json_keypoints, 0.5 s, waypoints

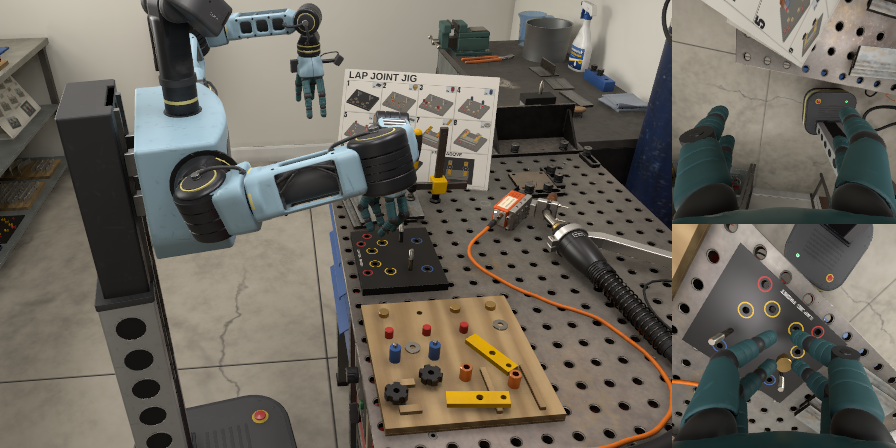R 432 -37 89, -8 -6 -100, -52 86 -1, 12, tips 19 -14 131, 19 14 131, -19 16 131, -19 -16 132. L 387 418 207, 0 0 -100, 0 -100 0, 112, tips 19 66 131, 19 -66 131, -19 -66 131, -19 66 131. Base. Camera 47 -1071 777, 22 82 -53, 96 -27 -1
{"right": {"points": [441.0, -30.4, 208.8, 440.0, -51.0, 89.5, 423.2, -23.2, 89.3], "thumb": [18.6, -14.3, 131.1], "index": [18.6, 14.3, 131.0], "middle": [-18.6, 15.7, 131.5], "ring": [-18.6, -16.1, 131.6]}, "left": {"points": [387.5, 418.5, 326.9, 387.2, 352.6, 206.9, 387.2, 484.3, 206.9], "thumb": [18.6, 66.1, 131.1], "index": [18.6, -66.1, 131.0], "middle": [-18.6, -66.1, 131.0], "ring": [-18.6, 66.1, 131.0]}, "base": [0.0, 0.0, 0.000]}

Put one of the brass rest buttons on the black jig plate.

{"right": {"points": [440.9, -4.6, 173.8, 442.6, -23.9, 54.2, 423.8, 3.1, 54.1], "thumb": [18.6, -13.7, 131.2], "index": [18.6, 14.0, 131.1], "middle": [-18.6, 7.7, 128.5], "ring": [-18.6, -7.2, 128.6]}, "left": {"points": [387.3, 418.0, 327.1, 387.2, 352.0, 207.2, 387.2, 483.7, 207.0]}, "base": [-0.1, 0.0, 0.000]}
